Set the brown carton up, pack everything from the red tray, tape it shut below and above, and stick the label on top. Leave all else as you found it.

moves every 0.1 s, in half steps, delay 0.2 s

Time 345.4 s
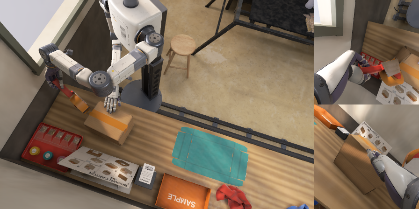C567 R454821381496593464491464407029t555604575i527643597m504653602r483645597l460623585e450791503 L388751377522572434567440456017t510470624i519439625m505438626r488449620l473444609e462699349

Rr500498503 L570426456519500534500r500500499
Rm499485514 L571428454517498535500t505462483i499524489r500499500
L558442463514498528500
Rr500498502 L540460476510500518500t506462482r501503499
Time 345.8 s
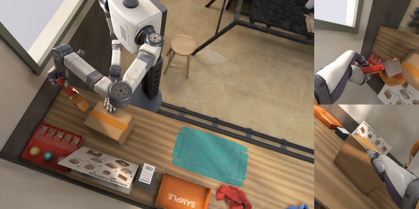C567 R454821381496593464491464407029t555604575i527643597m504653602r482645598l460623585e450791503 L402735369500583445579466449016t510470624i521440625m505438626r487449620l473444609e489698335

Rr501499501 L518478487505500509500
Lt507462483
Ri501498502 Lt507462482r500501499
hold
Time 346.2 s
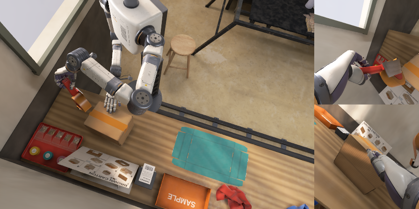C567 R454821381496593464491464407029t555604575i526643597m504653602r482645598l460623585e451791503 L409727365489586450583480448016t511470624i520440625m505438626r488449620l473444609e500699332

hold
L500500497500500500500
Rr500498502 L497502500497500497500t507462482i499525489r500502499
L493508501497496490500
